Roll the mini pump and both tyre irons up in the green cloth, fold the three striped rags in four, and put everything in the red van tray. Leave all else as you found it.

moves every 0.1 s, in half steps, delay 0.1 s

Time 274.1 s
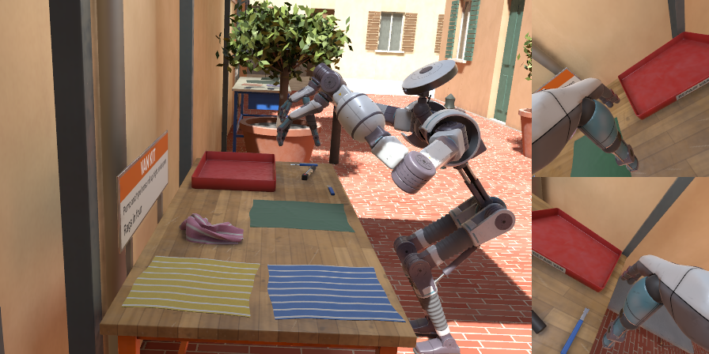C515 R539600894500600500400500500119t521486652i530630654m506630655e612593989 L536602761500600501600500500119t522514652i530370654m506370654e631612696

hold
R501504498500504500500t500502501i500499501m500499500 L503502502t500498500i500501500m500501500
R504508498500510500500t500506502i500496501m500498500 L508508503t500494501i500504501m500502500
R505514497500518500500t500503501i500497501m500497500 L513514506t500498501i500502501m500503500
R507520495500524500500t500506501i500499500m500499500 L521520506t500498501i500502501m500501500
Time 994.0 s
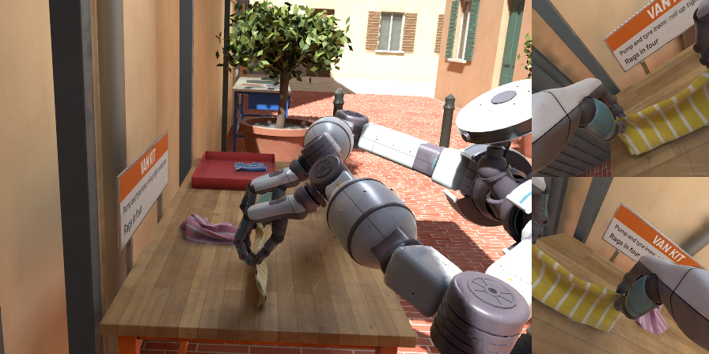C515 R498627591481598500402481500000t522550652i530569654m506570653e572579701 L499627532481598500598519500000t522449651i530429654m506430653e585604430

R455528503499500494500 L454528500501500496500
R456526501499500494500e485510483 L457528499499500494500
R458526498499500494500e487506484 L459526501499500494500e482506516
R463526499e486510486 L463524499501500496500e486502514
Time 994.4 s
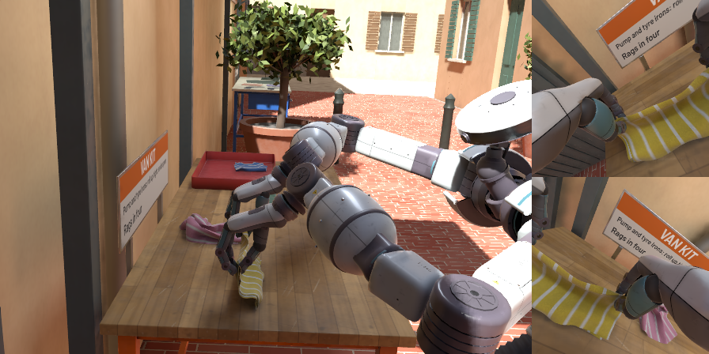C515 R488634591486599500401486500000t522550652i530569654m506570653e569582697 L489634532485599500599515500000t522449651i530429654m506430653e581607434

R467522500500500497500e490508490 L466520498
R472522501 L470524499501500498500
R470518499 L472522501500500497500
R472520501500500500500 L472520501
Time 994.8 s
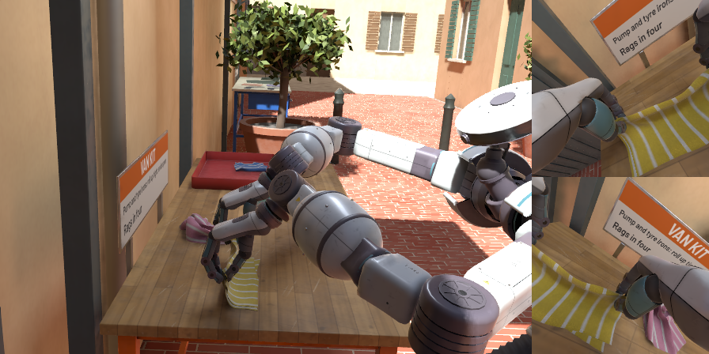C515 R482639591487599500401487500000t522550652i530569654m506570653e567584695 L482638532488599500599512500000t522449651i530429654m506430653e578609437

R472520501500500497500 L472520501
R474520500 L474518500501500498500
R476520499 L476518499500500497500
R476518501501500498500 L477518500
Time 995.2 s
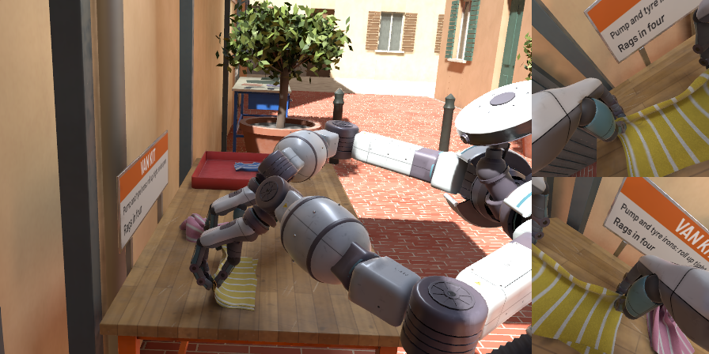C515 R476643591489599500401489500000t522550652i530569654m506570653e565587692 L476642532490599500599510500000t522449651i530429654m506430653e576611440

R477518500500500497500 L477518500500500500500e493500509
R480516500 L480518500501500498500
R483516499 L483514499
R487512500500500500500 L487514500498500499500
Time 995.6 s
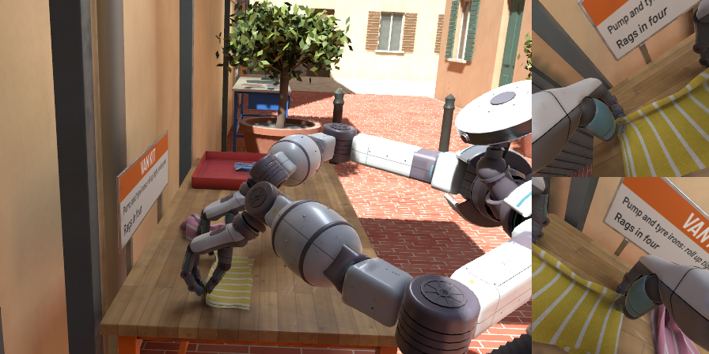C515 R471647591491600500400491500000t522550652i530569654m506570653e563589690 L472646532491600500600509500000t522449651i530429654m506430653e574612442

R492508501 L490508500
R494504501500500500500 L496502499500500500500
L500500500
hold
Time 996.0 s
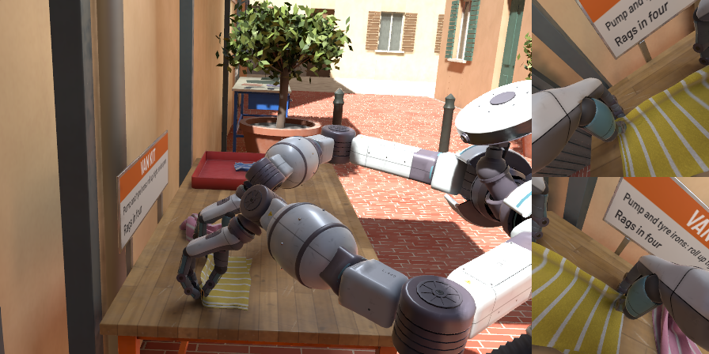C515 R470648591491600500400491500000t522550652i530569654m506570653e562589690 L471647532491600500600509500000t522449651i530429654m506430653e574612442

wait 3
Rt501512496 Lt501489496
Rt501509497i500492497 Lt501491497i500509497m500503499
Rt501508497m500498499 Li500508497
R497500500t500505498i500495498m500499500 L497500500t500495499i500506498m500501500
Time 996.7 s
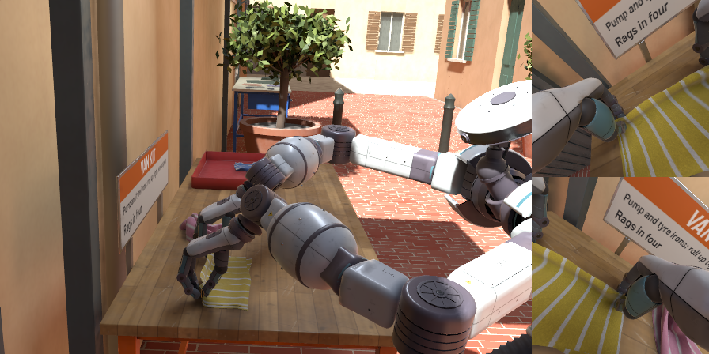C515 R470648591491600500400491500000t522550652i530569654m506570653e562589690 L471647532491600500600509500000t522449651i530429654m506430654e574612442

Rt500499501i499500500m500501501e498492496 L494500501t499503500i499501499m499499500
R494500501t499491501i499507500m500506501 L493500499t499510501i499495500m499494500
R493498499t499494502i500504501m500503501 L493500499t499507502i500498501m500498501
R491498498t500492501i500506501m500505501 L492498501t500508501i500495501m500496501
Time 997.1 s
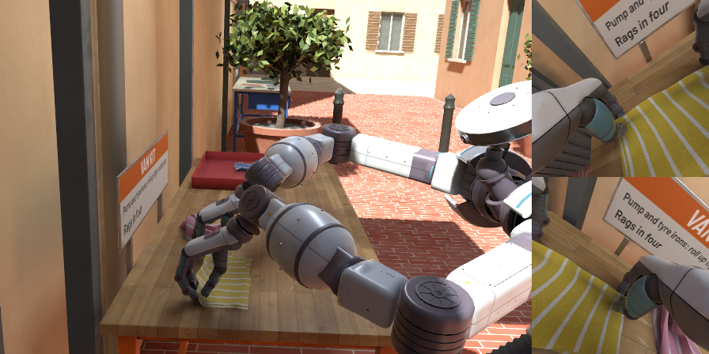C515 R469648591491600500400491500010t521543653i530574654m506574654e562588689 L469647532491600500600509500010t521456653i530426654m506426654e573612443

R490500500t500497500i500502500m500501500 L490500500
R486500502t500495500i500504500m500504500 L487500500t500506500i500494500m500495500
R482500501t500500499i501500500m500500499 L484500500t500501500i500499500m500499500
R478500498t500497500i500503500m500503500 L480498500t500503500i500497500m500497500
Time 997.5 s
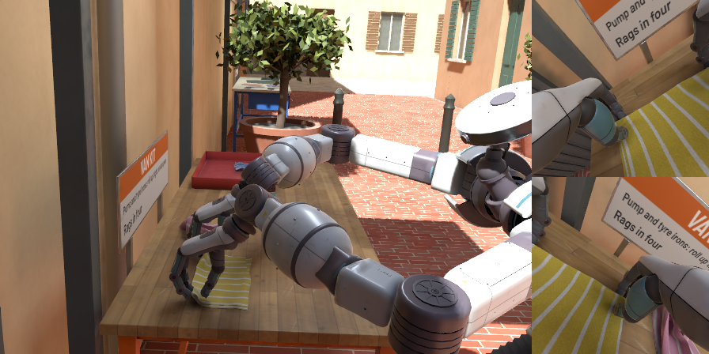C515 R466648591491600500400491500017t521539653i530577655m506577654e561589688 L467647532491600500600509500019t521462653i530422655m506422655e572612444

R476498499t500499500i500501500m500501500 L477498500t500501500i500499500
R477496500t500495500i500505500m500505500 L477498500t500505500i500495500m500495500
R480496502t500498500i500501500m500502500 L480496500t500501500i500499500m500499500e493492509
R487494500500496500500t500496500i500504500m500504500 L484492500500506500500t500504500i500496500m500497500
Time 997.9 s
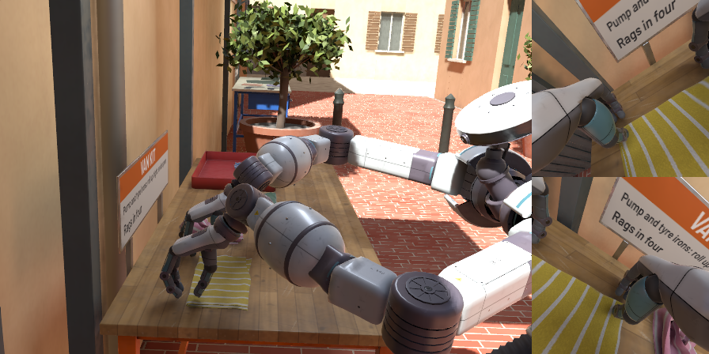C515 R461647591491600500400491500024t521536653i530580655m506580654e560589685 L462647532491600500600509500026t521465653i530419655m506419655e570612447

R493488499500490497500t500499500i500501500m500501500 L487488500501510498500t500501500i500499500m500499500
R498478499500482497500t500495500i500505500m500505500 L493480499500516497500t500505500i500495500m500495500
R498468499500478497500t500499500i500501500m500501500e507482508 L494470501500522497500t500501500i500499500m500499500
R500468500500476497500t500496500i500504500m500504500 L495468503500524497500t500504500i500496500m500496500
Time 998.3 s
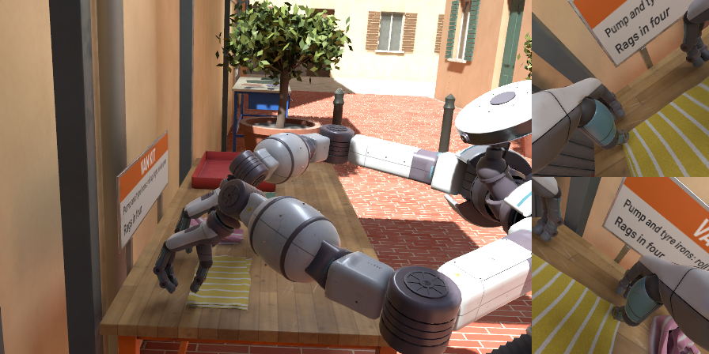C515 R460643590493600499401493488031t521532653i530584655m506584654e561587686 L460642533493600501599507488032t521468653i530415655m506415655e569609447

R501474498500476497500t500499500i500501500m500501500 L498474503500524497500t500501500i500499500m500499500
R504486498500474497500t500495500i500504500m500504500 L499484504500526497500t500505500i500496500m500496500
R508492496501470498500t501498500i500501500m500501500 L502490504500528497500t501502500i500499500m500499500
R514492496501470498500t501496500i500504500m500504500 L503494505500530497500t501504500i500496500m500496500
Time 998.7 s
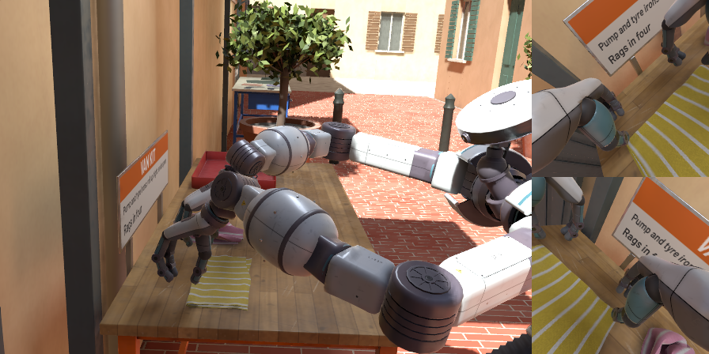C515 R461639590495600499406495468037t521529653i530587655m506587654e562587688 L460638534495600501595505469039t521472653i530412655m506412655e569608447

R519492495500470497500t500499500i500501500m500501500 L508494506501530498500t500501500i500499500m500499500
R525492494500470497500t500496500i500504500m500504500 L509494507501530498500t500504500i500496500m500496500e504498495
R529494495500470497500t500498500i500501500m500501500e509502515 L509494507498530499500t500502500i500499500m500499500
R533496493501470498500t500496500i500504500m500504500e510502516 L510494510498530499500t500503500i500497500m500497500
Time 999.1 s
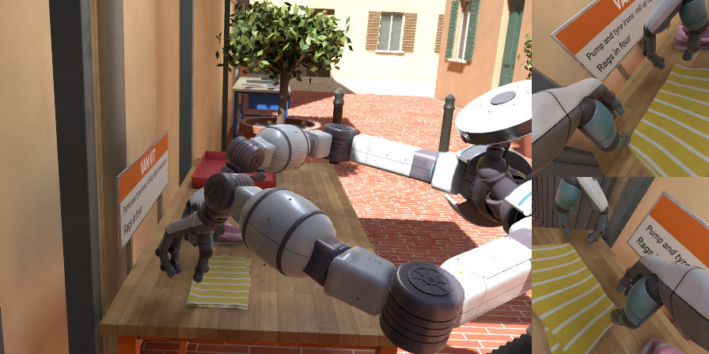C515 R466637589497600499415497447043t521526653i530590655m506590655e564588691 L462637535496600501585504448045t521475653i530409655m506409655e569608447

R533496493501470498500t500499500i500501500m500501500e510506516 L510496510500530497500i500499500m500499500
R533496493500470497500t500497500i500503500m500503500e505508509 L511496509500532497500t500502500i500498500m500498500
R532498492500470497500t500499500i500501500m500501500e505512509 L513498510500532497500
R533498490500470497500t500498500i500502500m500502500e504514508 L509500512501530498500t500502500i500498500m500498500
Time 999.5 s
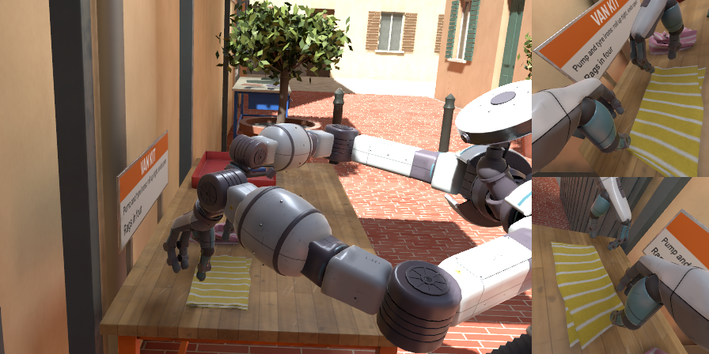C515 R474636587497600499430497429049t521524653i530593655m506593655e565590694 L464636537498600501570502429049t521476653i530407655m506407655e568608449

R530502491500470497500t500498500e500512503 L509502512500530497500
R526500490500470497500 L509500512498530499500
R524498489501470498500 L507498513500530500500
R526502490501470498500 L507504513500530497500
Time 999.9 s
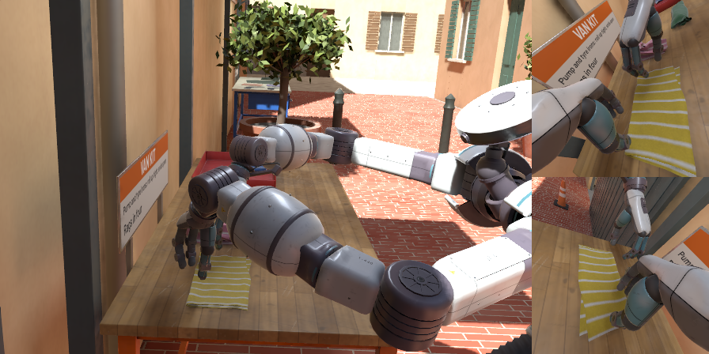C515 R480636585499600499448498414051t521522653i530594655m506594655e565592694 L466636540498600501552502415051t521478653i530406655m505406655e566610452

R523502487500470497500 L506502515500530497500
R521504486500470497500 L505504517498530499500
R522504485500468500500 L506504518500530500500
R522506485500468500500e491508488 L508504519500530500500
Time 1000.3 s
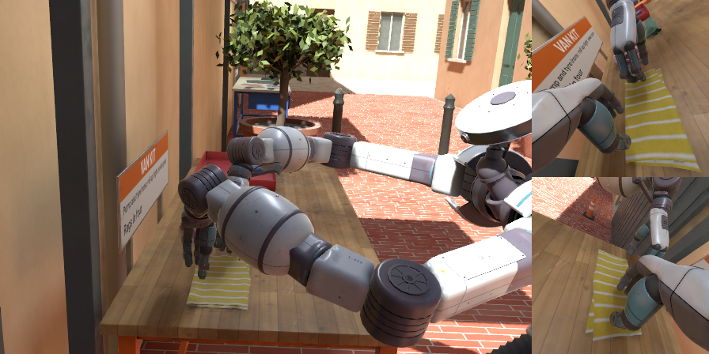C515 R485637582499600499470499405051t521522653i530594655m506594655e564596692 L468637544499600501531502405051t521478653i530406655m505406655e563612457

R522504485501470498500 L506504518498530499500e482496529
R521506483501470498500 L505506519498530499500e482496532
R519506482500472500500 L505504519500530500500e482498532
R517506485501478498500 L505508517498524499500
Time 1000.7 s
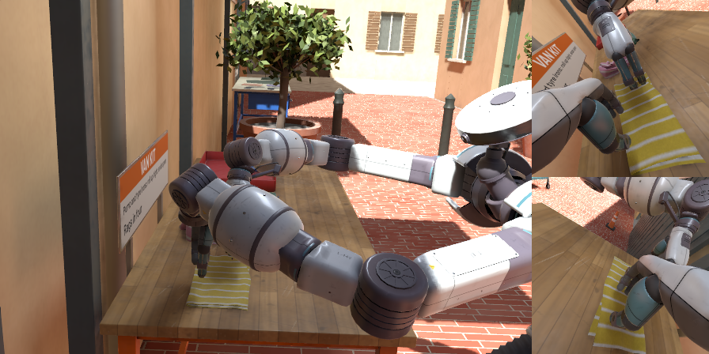C515 R490638578499600499492499400051t521522653i530594655m506594655e561598689 L469638548499600501508501400051t521478653i530406655m505406655e559612464

R513504490501484498500 L501504511498516499500
R507502495 L502502507
R501502498498498499500 L502500501500502500500
hold
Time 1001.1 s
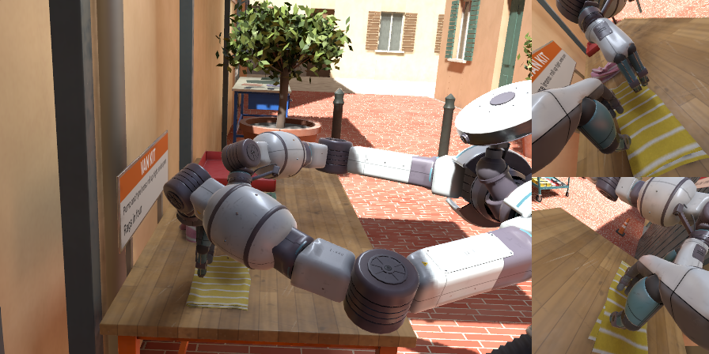C515 R492639577500600499500499400051t521522653i530594655m506594655e560599687 L469638549500600501500501400051t521478653i530406655m505406655e557612467

hold
R500502490 L498504509
R500506480 L497508520
R502512468 L496514530
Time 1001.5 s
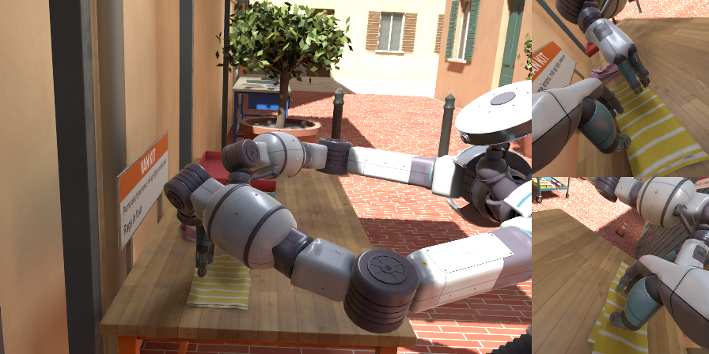C515 R492639574500600499500499400051t521522653i530594655m506594655e559600686 L469639551500600501500501400051t521478653i530406655m505406655e557612468

R500514462 L494516536
R500516462 L494516536
R502516466 L495516532
R501516473e491500483 L497516526
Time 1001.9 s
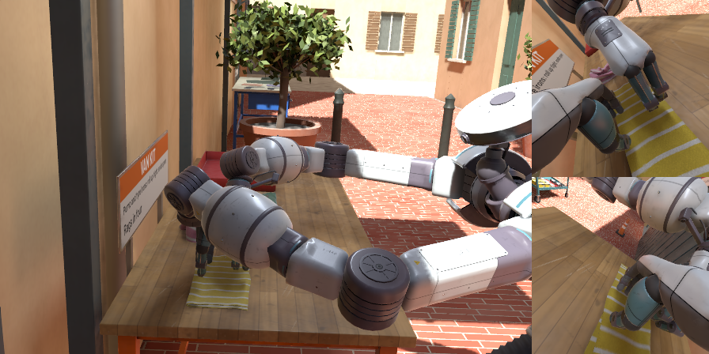C515 R492643567500600499500499400051t521522653i530594655m506594655e557601680 L468643559500600501500501400051t521478653i530406655m505406655e555614473

R502514478 L498516519
R501514486 L499516512
R501516493 L499516507
R500516497 L501516506e501502498
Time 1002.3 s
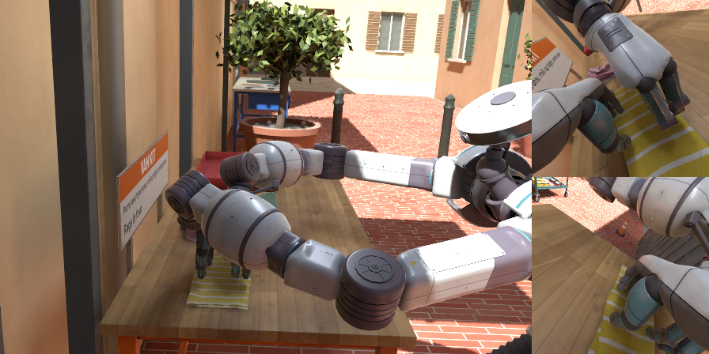C515 R492646563500600499500499400051t521522653i530594655m506594655e556602678 L468646562500600501500501400051t521478653i530406655m505406655e554616475

R500516497 L500516503
R500516497 L502514501
R500514497 L502514501
R501512498 L499512502
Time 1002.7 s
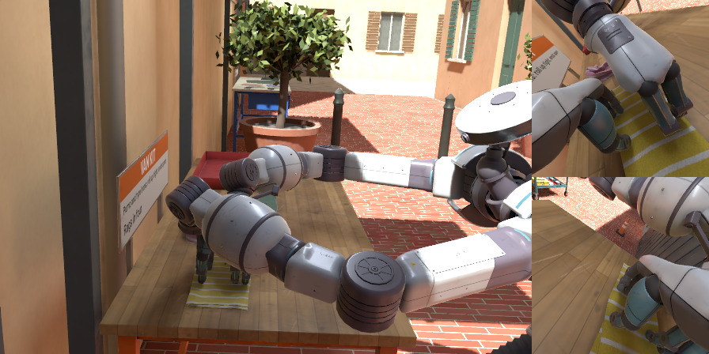C515 R492649562500600499500499400051t521522653i530594655m506594655e555604678 L468649562500600501500501400051t521478653i530406655m505406655e554617475

R501508498 L499508502
R500506500
R500506500
hold
Ri499501500
Rt501502501i500499500m500498500 Lt500499500i500502500m500501500
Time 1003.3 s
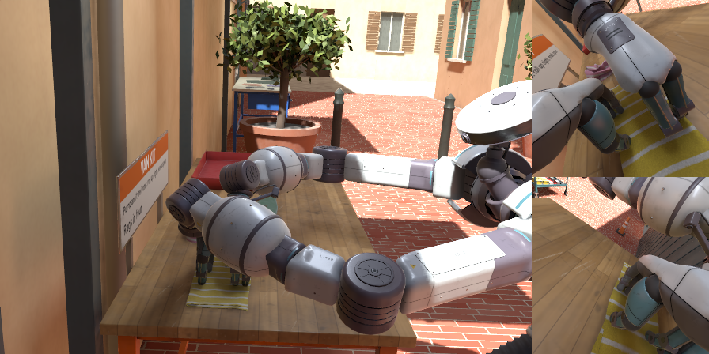C515 R492650562500600499500499400051t521522653i530594655m506593655e555604678 L468650563500600501500501400051t521478653i530407655m506406655e554617475

Rt501503500i500498500m500499500 Lt500496500i500503500
Rt501507499i500495499m500498499 Lt501493499i500505499m500503499
R500506500500500500500t501508499i500495499m500498499 Lt501493499
Rm500498500 L498502499i500504500m500503500
Ri500497500m500498500 Lt500497500
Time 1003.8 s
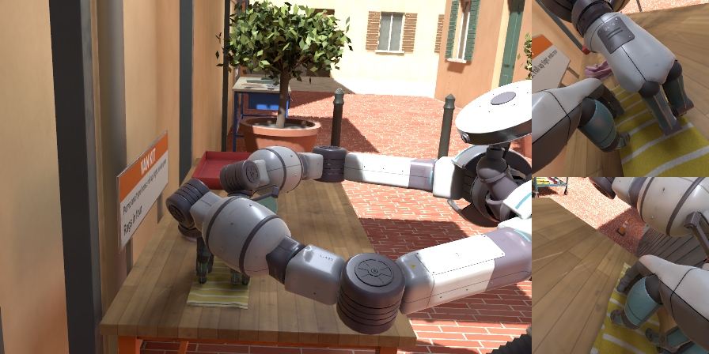C515 R492650563500600499500499400041t521528652i530589654m506591654e555604678 L468650563500600501500501400040t522471652i530411654m506409654e554617475

Rt500504500i500497500m500498500 Lt500497500i500503500m500502500
Ri500497500m500498500 Lt500497500i500503499m500502499
Rt501504500i500497500m500497500 Lt500497500i500503500m500503500
Rt501504500i500497500m500497500 Lt500497500i500503500
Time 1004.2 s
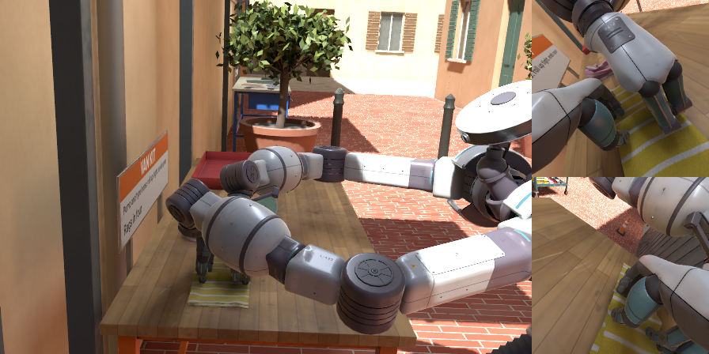C515 R492650562500600499500499400036t521531653i530585654m506588654e555604678 L468650562500600501500501400034t522467652i530414654m506412654e554617475

L500502500m500502500
Rt500504500i500497500m500498500 Lt500497500i500503500m500503500
Rm500497500
Rt500504499i500497500 Lt500497500i500503500m500502500
Rt501504499i500497500m500497500 Lt500497500i500503500m500502500
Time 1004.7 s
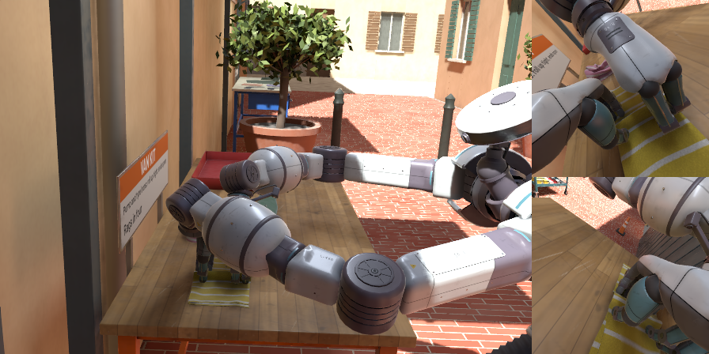C515 R492650562500600499500499400028t521534653i530582654m506584654e555604678 L468650563500600501500501400027t522464652i530417654m506416654e554617475

Lm500502500
Rt500503500i500498500m500498500 Lt499497500i500503500m500503500
Ri500498500 Li500503499
Rt500502500m500498500 Lt500497499i500504499m500503499
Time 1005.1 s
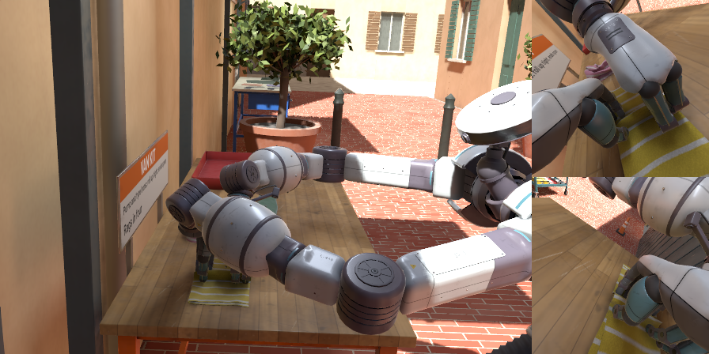C515 R492650562500600499500499400022t522538652i530580654m506582654e555604678 L468650563500600501500501400021t522461652i530420654m506419654e554617475

R500506500t500502500i500497500m500498500 Lt500497499
Rt500503500m500498500 Lm500502500
Ri500497499m500498500
Rt501503500i500497499m500498500 Li500501500
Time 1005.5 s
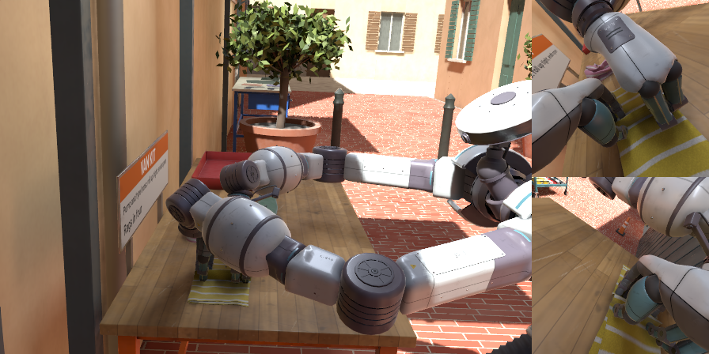C515 R492650562500600499500499400017t521540652i530577654m506579654e555604678 L468650562500600501500501400016t522458651i530423653m506421654e554617475

Rm500498500
Li500501500m500501500
Rt500502500i500498500m500499500 Lt500499500i500501500
Ri500499500m500499500
Rt500501500 Li500501500
Rt501500500 L498504499t500499500m500501500
Rt500499500i500501500 Li500501500
Ri500501501
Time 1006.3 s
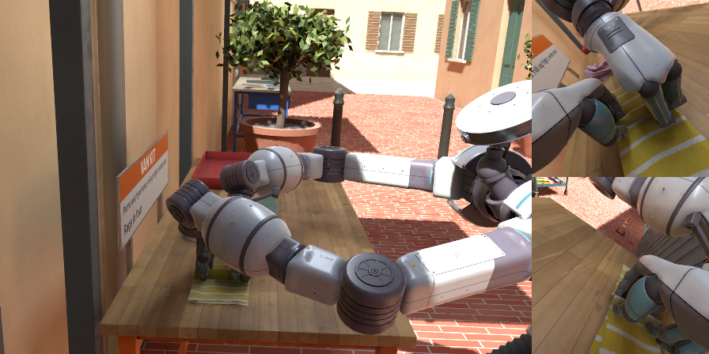C515 R492650562500600499500499400014t521541652i530575654m506577654e555604678 L468650562500600501500501400013t522457651i530424654m506423654e554617475

Rt500498501i500501501
Ri500501501
Lt499501501
Lt500499500i500502500m500501500
Rt500498500i500502500m500501500 Lt500498500
Rt500499500i500501500 L497504500501500498500t500494499i500504499m500502500
R499506502498500499500t500503499i500498499m500499500 Lt500493498i500505498m500503499
Rt501507499i500495499m500498500 L498504499t500494498
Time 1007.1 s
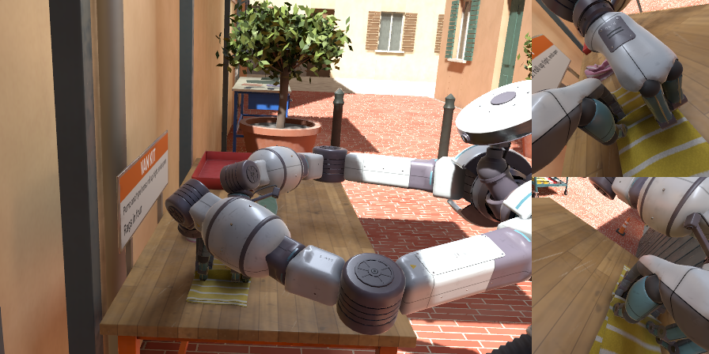C515 R492650562500600499500499400014t521541652i530575654m506577654e556604678 L468650563500600502500502400006t522453651i530428653m506425653e554618475

R500506500497500500500t501510497i500493498m500497499 L498504499502500501500i500504500m500502500
R500506500t501508498 Li500503500
R500506500497500500500 L498504499503500500500m500501500
Rt501504499m500499500 Lt500496500i500503499m500502500
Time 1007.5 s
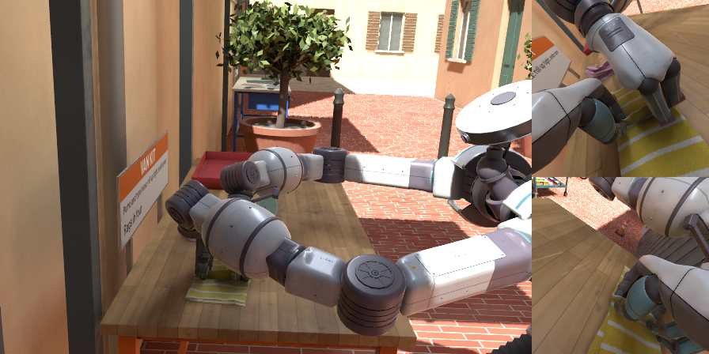C515 R492650562500600497500497400004t521548651i530570653m506575653e556605679 L468651562500600503500503400003t522451651i530429653m506427653e555618475

R499506502498500499500 L498504499
Rm500499500 L498504499502500501500t500496499
R500506500497500500500t501504499i500497500 L498504499503500500500t500495499i499504499m500502500
Li499505499
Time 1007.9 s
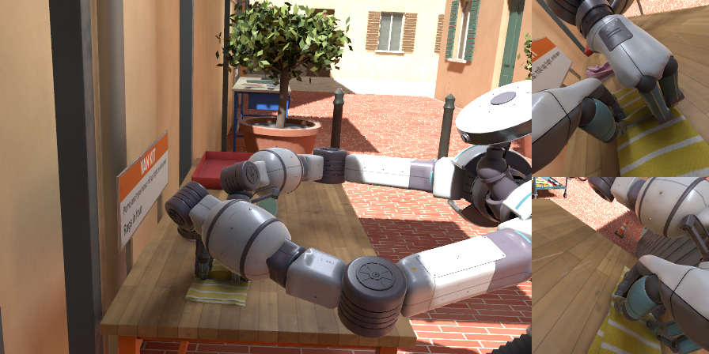C515 R492650562500600496500496400003t521548651i530570653m506574653e556606679 L468650562500600505500505400001t523450651i530429653m506428654e555619474

R499506502498498499500m500499500 Lm500502499
Rt501505499i500497499m500498500 Lt500495498m500503499
Ri500496499 Lt500494498i500506498
Rt501505499 L498506499502500501500
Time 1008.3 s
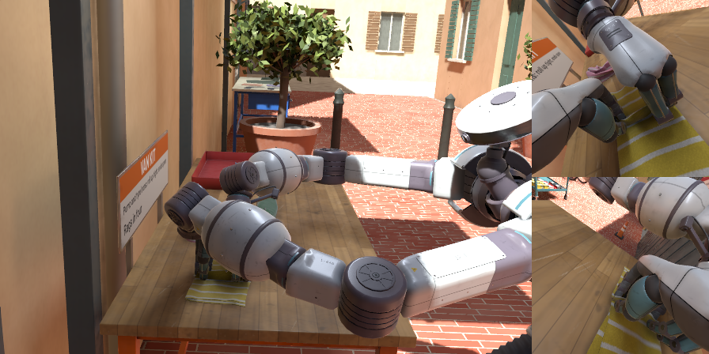C515 R492650562500600495501495400003t521548651i530570653m506573654e556606679 L468650562500600505500505400001t522450651i529430654m506430653e555619474

Rt501506499
Ri500495498m500498499
Rm500497499 L497506500
Rt502511496i500492497m500495498 Lt501490497i500509498m500503499
Rt502512496i499491497 Lt501489496i500509497
Lt501488496i500510497m501504499
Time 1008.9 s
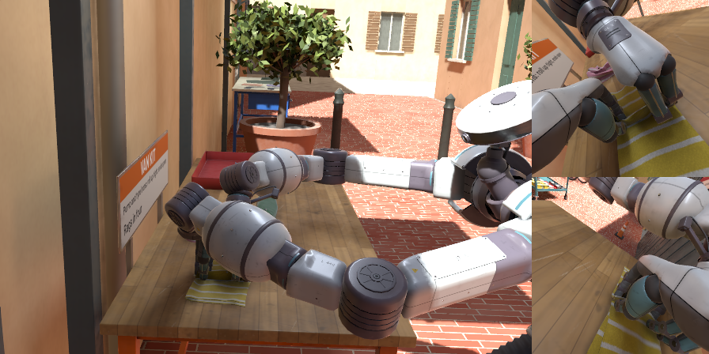C515 R492650563500600495501495400001t521549651i530570654m505572653e556606679 L468650562500600506500506400000t523451652i530430654m506430653e555619474

Lt501487496
Ri500490497
Lm500504498
Rt502512496 Lt500486495i499511496m500505498
Rm501496499
hold
Rt502513496
hold
R500506500 L498504499
R500502500i500490496m500495498 L498502499
R500496500t502513495 L497496500
R500490500 L497488500
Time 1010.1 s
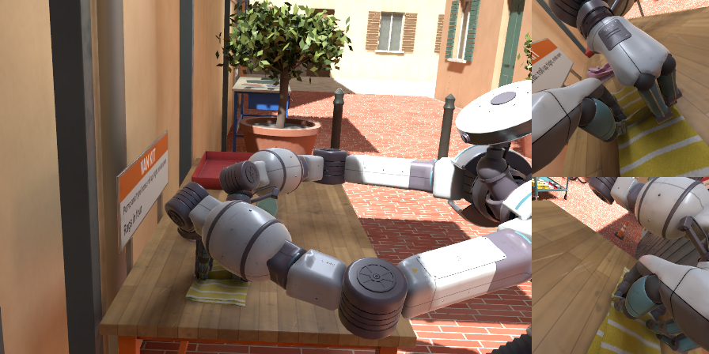C515 R492650562500600495501495400001t522549652i530570654m506571654e556606679 L468650562500600506500506400000t523450652i530430654m506431654e555619474

R500482500i499489496 L500482500
R500480500e502484504 L500480500
R500480500 L500480500
R499480502 L500480500
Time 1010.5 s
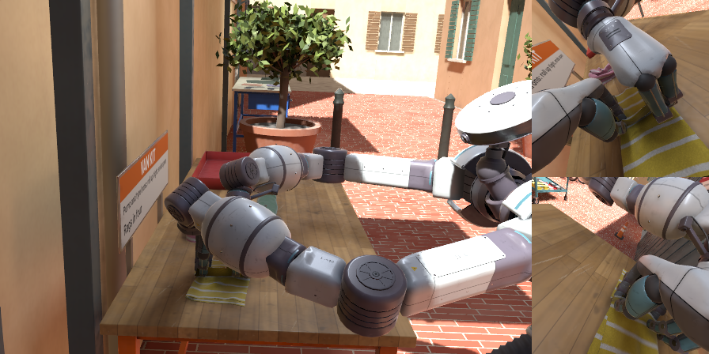C515 R492646562500600495501495400001t521549652i530570654m506570653e556603679 L468646562500600506500506400000t523451652i530430654m506431654e555617474

R500482500 L497480500
R500482500 L497482500e496480502
R500480500 L500482500e497482500
R500480500 L501480498
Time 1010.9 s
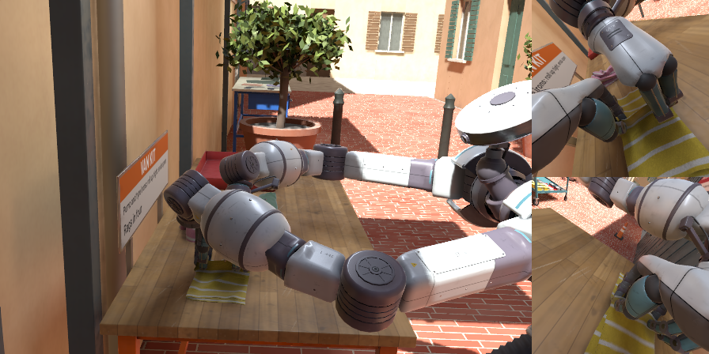C515 R492642563500600495501495400001t521549652i530570654m506570653e556602679 L467642562500600505500505400000t523451652i530430654m506431654e554614474

R500484500 L500484500
R500488500 L499488502
R500492500 L499492502
hold
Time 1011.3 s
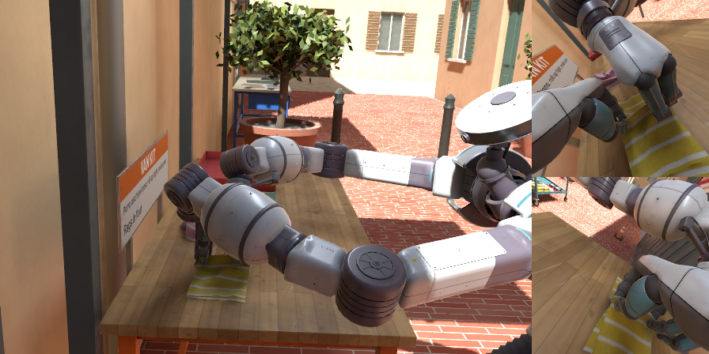C515 R492639562500600495501495400001t521549652i530570654m506570653e556600679 L467639562500600505500505400000t523451652i530430654m506431654e554613475

hold
hold
R500494500 L498494499
R500484500 L500484500
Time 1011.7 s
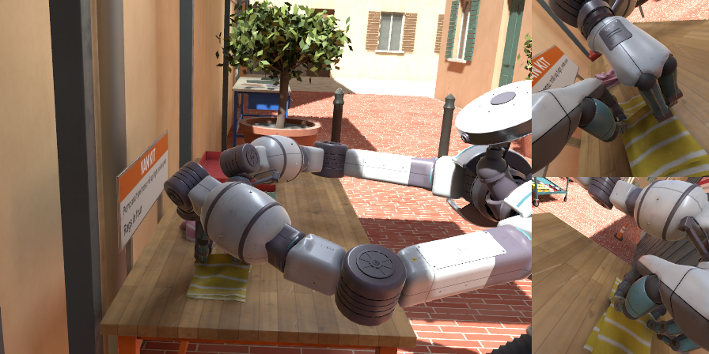C515 R492638562500600495501495400001t521549652i530570654m506570653e556600679 L467638562500600505500505400000t523451652i530430654m506431654e554612475

R502474501 L500472500
R500466503 L500466503
R500462503e502478501 L500464503
R500462503e502476501 L500466503
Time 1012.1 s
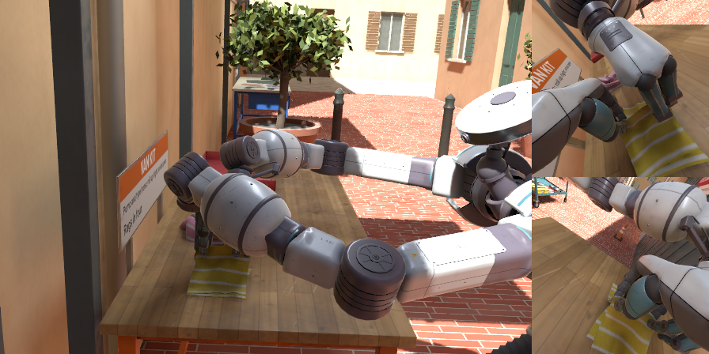C515 R492631563500600495501495400001t521549652i530570654m506570653e556597678 L467631563500600505500505400000t523451652i530430654m506431654e553609476

R500464503e503480502 L499464502
R499466504 L499464504
R499464504 L499464504
R501464506 L499464504
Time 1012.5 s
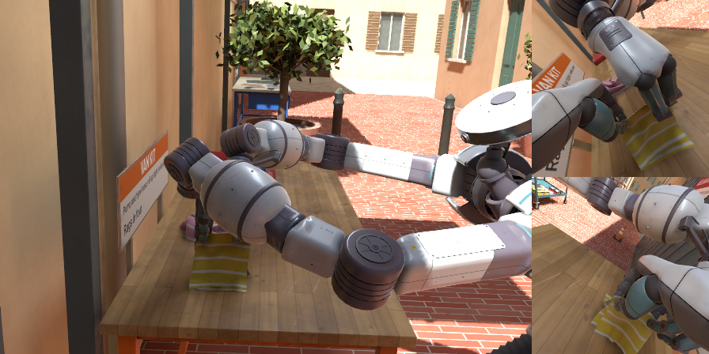C515 R492623564500600495501495400001t521549652i530570654m506570653e556593678 L467624563500600505500505400000t523451652i530430654m506431654e552605477

R501464506 L499464507
R501466506 L501466508e495474509
R501466506 L501466506
R502464507e505476504 L501464506
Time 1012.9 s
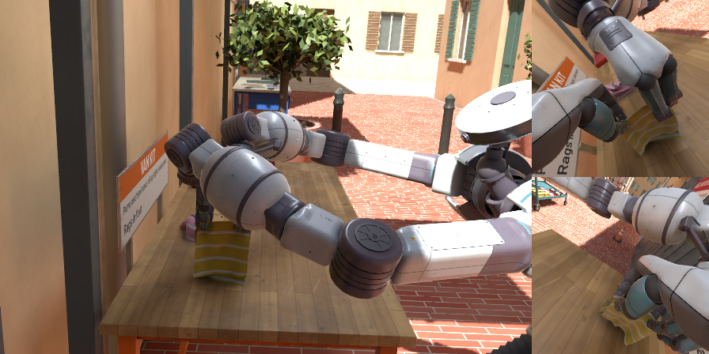C515 R492616565500600495501495400001t521549652i530570654m506570653e556590678 L467615565500600505500505400000t523451652i530430654m506431654e551600479

R503464510 L501466508
R501466511 L501464511
R501466511 L503464512
R503466512 L503468512
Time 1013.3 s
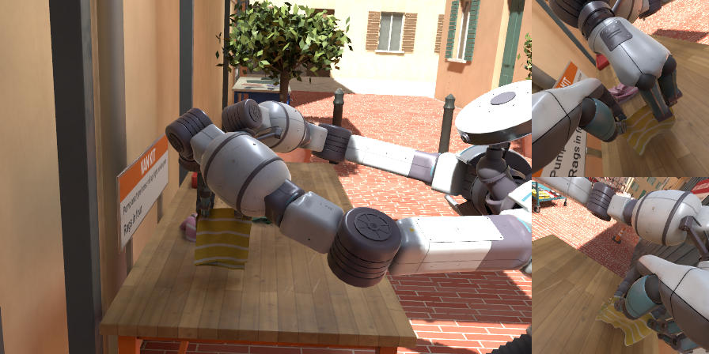C515 R493608567500600495501495400001t521549652i530570654m506570653e557586679 L468608567500600506500506400000t523451652i530430654m506431654e551596482

R503466512 L503468512
R503468512500502500500 L503468512
R503474510 L501472511
R501480508e503486505 L501482508e501484506
